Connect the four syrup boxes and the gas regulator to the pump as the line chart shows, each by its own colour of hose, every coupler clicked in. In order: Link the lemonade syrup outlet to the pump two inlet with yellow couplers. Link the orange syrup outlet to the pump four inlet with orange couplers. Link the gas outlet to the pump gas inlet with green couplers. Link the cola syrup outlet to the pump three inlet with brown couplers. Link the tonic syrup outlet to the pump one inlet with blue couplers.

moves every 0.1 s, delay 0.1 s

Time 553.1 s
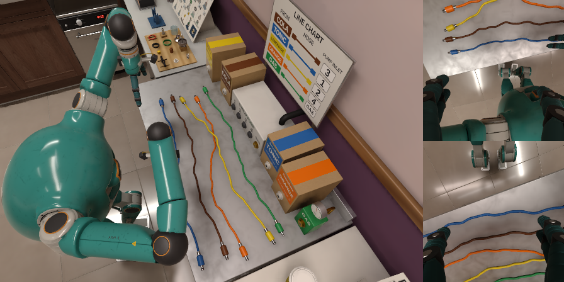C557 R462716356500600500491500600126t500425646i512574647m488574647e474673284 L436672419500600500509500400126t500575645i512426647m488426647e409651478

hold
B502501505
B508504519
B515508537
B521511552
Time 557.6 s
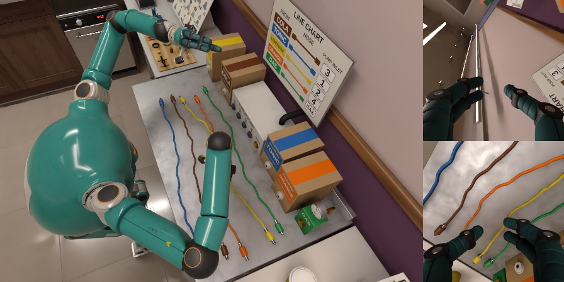C557 R512717343509599492539504592029t500476646i512523647m488523647e492675276 L503627416576478439557568547030t500524646i512477647m488477647e403660497

R514500481500508498500 L528526530484484523500e499497499
R515500481500509498500 L524530531485484523500e500498499
R515500482499509499500 L520535530486484524500
R515501482499508499500 L515537530486484524500
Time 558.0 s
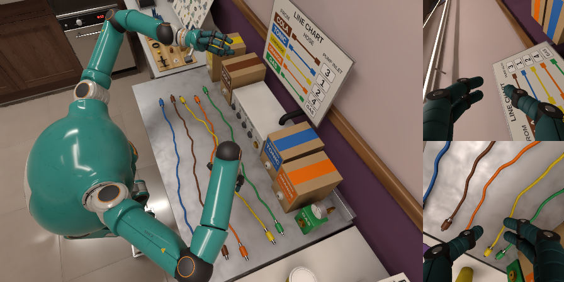C557 R518717334509599490551504586029t500476646i512523647m488523647e489675271 L515640430593496462518591536030t500524646i512477647m488477647e403658497

R515501481499508498500 L510541528487484524500
R515500481499508498500 L506542526488484524500
R515500481500508499500 L501543524489484524500
R515501481500509499500 L497545523490484524500
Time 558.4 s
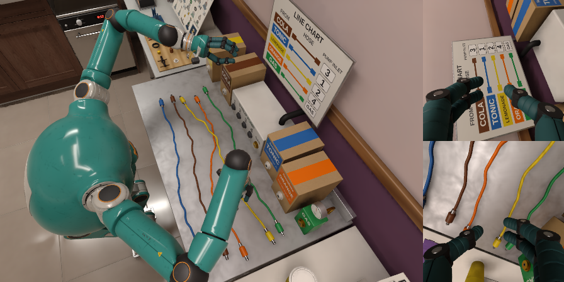C557 R525718326510599488561503579029t500476646i512523647m488523647e486675267 L518659443595525483477596517030t500524646i512477647m488477647e403658496

R515502483499508498500e495497495 L491545521491485524500e500496498
R515502483499508498500 L486545520492485524500e500495497
R514501484500508499500 L481542518493485524500e501496498
R514503484500508499500 L477542515493485525500e503498498
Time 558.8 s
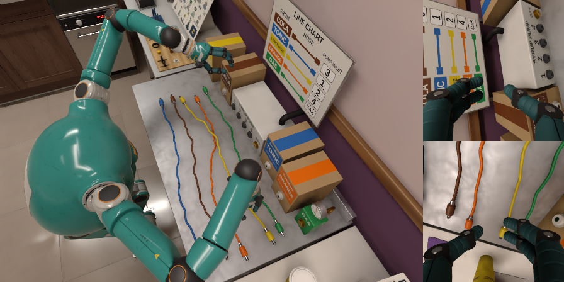C557 R532718318510599486571503571029t500476646i512523647m488523647e484675266 L512680452583556498444582495030t500524646i512477647m488477647e403657496

R515504486499508498500 L473540514494486525500e502498498
R515506487499508499500 L469537513496486524500
R515505489499507499500 L465533512497486524500
R515507490500507498500 L462531510498487525500
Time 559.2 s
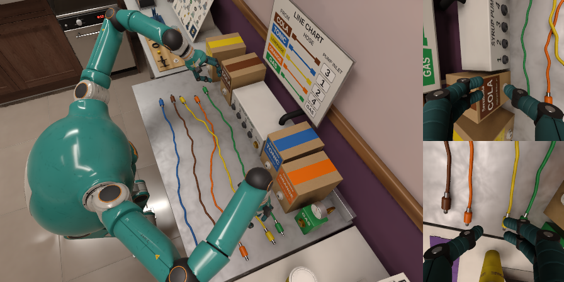C557 R539721312510598484579502561029t500476646i512523647m488523647e485676266 L495699458552585509419552473030t500524646i512477647m488477647e404656495

R515509493500507498500 L459527510499488526500
R514511496499506499500 L457523509500488526500
R512512500499505499500 L454517509502489526500e503495497
R511512502500504499500 L454513509503490526500e503495497
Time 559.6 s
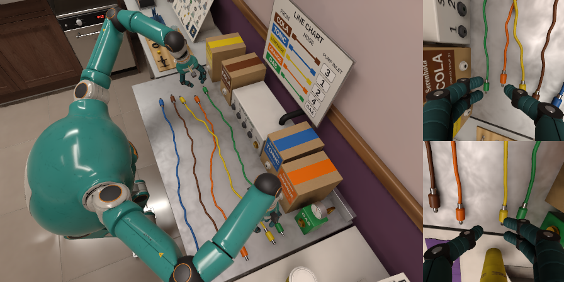C557 R544725311510598483584501554029t500476646i512523647m488523647e487677267 L477708462519597515412524459030t500524646i512477647m488477647e405656495

R510512503500504499500 L461520508503491523500e506500498
R510513503500504499500 L473532508502493520500e510507500
R510511504500503499500 L490541507501496512500e513510500
R508510504500502500500 L505544505
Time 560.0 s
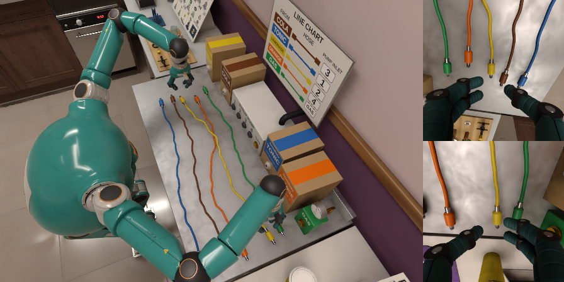C557 R549730312510598482587500550029t500476646i512523647m488523647e490680270 L465721465490598518413500450030t500524646i512477647m488477647e408658495

R506508502500502500500 L507538503
R504506502500502499500 L503527501
R502503501 L500514500
R501501500500500500500
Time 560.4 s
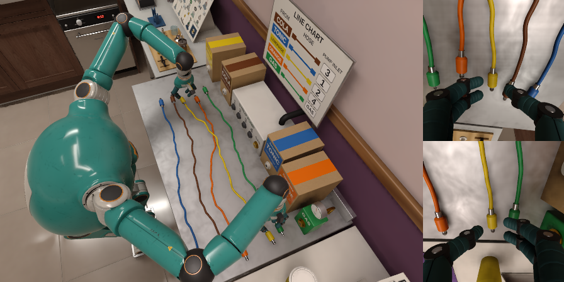C557 R551733313510598482588500547029t500476646i512523647m488523647e491681272 L466733466490598518413500450030t500524646i512477647m488477647e411662495

L500500500500500500500
hold
R500501500 L501501501
R499509498 L500510503
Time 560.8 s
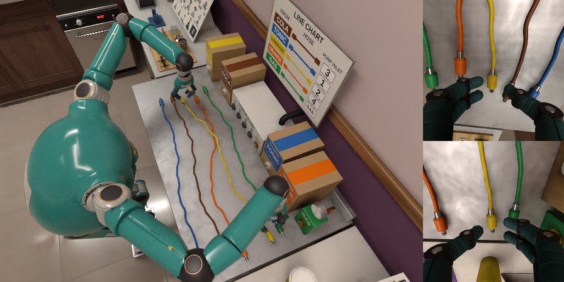C557 R551734313510598482588500547029t500476646i512523647m488523647e491681272 L467734466490598518413500450030t500524646i512477647m488477647e411662495

R499519495500499500500 L499519505
R500524494 L498523506
R501524494 L498523506
R501522495 L498521504
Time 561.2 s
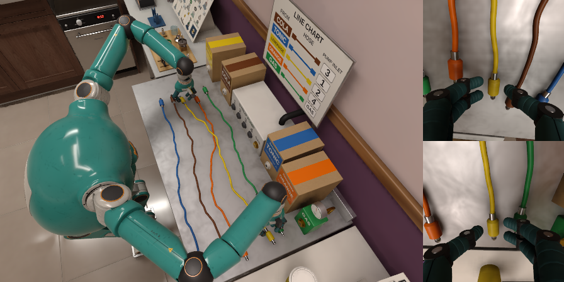C557 R551744310510598482588500548029t500476646i512523647m488523647e490684270 L466744469489598518413500450030t500524646i512477647m488477647e411666497

R501517497 L498517503
R501509499 L499509502
R500504499
L499504500
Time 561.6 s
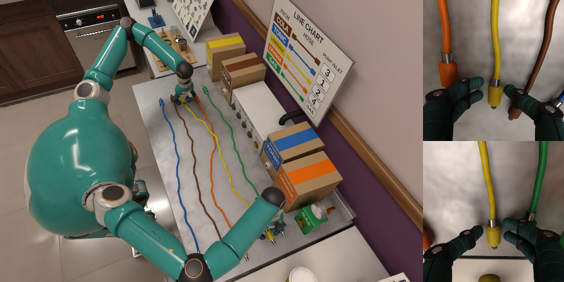C557 R551746310511598483588499548029t500476646i512522646m488523647e490685270 L466746469491598518413501450030t500524646i512478646m488477647e411668498

Rt500504500i500497501m500495500 Lt500495500i500502501m500504500
Rt500505500i500496501 Li500503501m500505500
Rt500505500m500494500 Lt500495500
Rt500505500i500495500m500494500 Lt500494500m500505500
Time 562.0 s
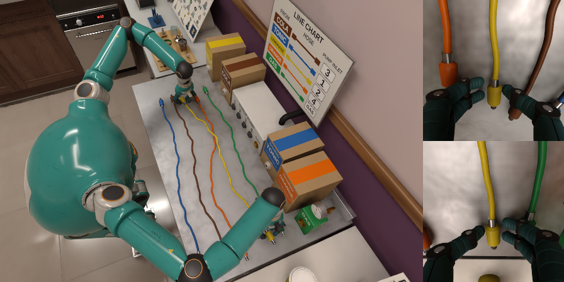C557 R551746310511598483588499548022t500480646i512521647m488518647e490685269 L466746469491598518413501450023t500520646i512479646m488481647e411668498

Rt500505500i500495500m500494500 Lt500495500i500503501m500505500
Rt500501500i500495500m500499500 L498504500t500497500m500505500
Ri500495500 Lt500494497i500503499m500505498
R499504499t500499499i500495500 Lt500481491i500513496m500515494
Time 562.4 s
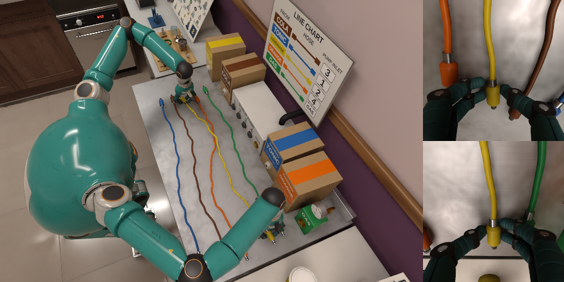C557 R551746310511598483588499548018t500482646i512517646m488518647e490685269 L466746469491598518413501450019t500517646i512479646m488483647e411668498

Rm500499499 Lt500470482i500523491m500524488
Ri500496500 Lt500469481i500522491m500529486
Ri500496500 Li500520492m500530485
Ri500496500 Lt500471483
